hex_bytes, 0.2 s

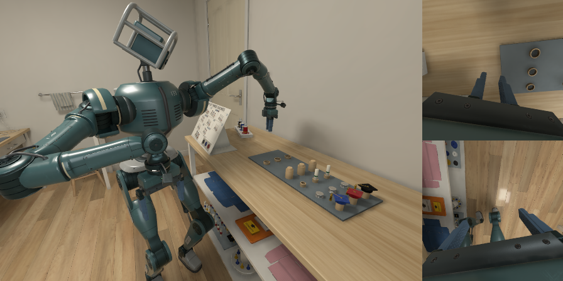R -159 376 473, 0 100 0, -73 0 -68, 110. L 331 339 1088, -1 100 0, 7 0 -100, 28. Base. Camera 484, -2 34 94, 100 5 0

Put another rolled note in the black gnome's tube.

800800800800800800000883AC380B800800800BEA800800800
